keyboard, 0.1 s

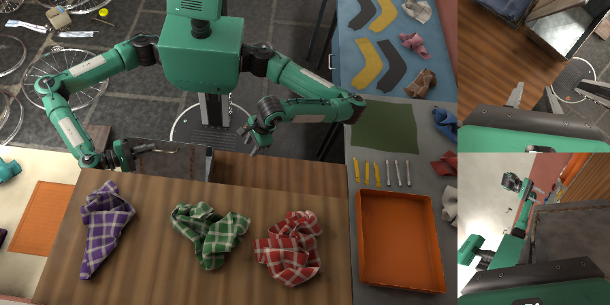R -280 990 541, 94 8 34, 13 82 -56, 8. L 71 1013 556, -25 96 -9, -35 0 94, 44. Base. Camera 1277, -1 88 47, 100 1 0

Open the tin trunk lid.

R> a1 r4 s12 i3 x8
